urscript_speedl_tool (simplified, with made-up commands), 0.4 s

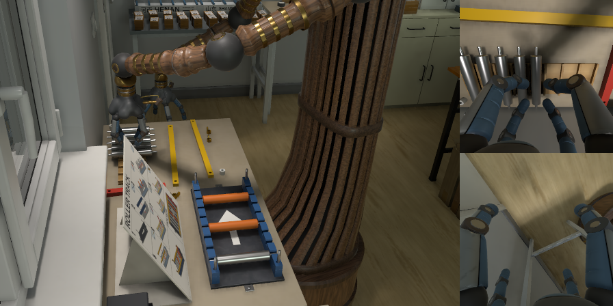R -286 1097 2116, 0 100 0, 44 0 -90, 195, tips 0 -110 179, 109 0 179, 0 109 179, -109 0 179. L -332 890 1564, 0 100 0, 83 0 -56, 49, tips 0 34 178, 34 0 179, 0 -34 179, -33 0 178. Base. Camera 1753, 2 51 86, 100 -3 0

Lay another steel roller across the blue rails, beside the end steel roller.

right: speedl(in_tool([0.000, 0.000, 0.000, 0.00, 0.00, 0.00]), a=5)
right: rq_move(0)
right: set_thumb([0.000, 0.000, 0.000])
right: set_index([0.000, 0.000, 0.000])
right: set_middle([0.000, 0.000, 0.000])
right: set_ring([0.000, 0.000, 0.000])
left: speedl(in_tool([0.000, 0.003, 0.069, 0.00, 0.00, 0.00]), a=5)
left: rq_move(197)
left: set_thumb([0.000, -0.005, -0.001])
left: set_index([-0.008, 0.000, -0.003])
left: set_middle([-0.001, 0.006, -0.001])
left: set_ring([0.008, 0.000, -0.002])
set_base([0.000, 0.000, 0.000])
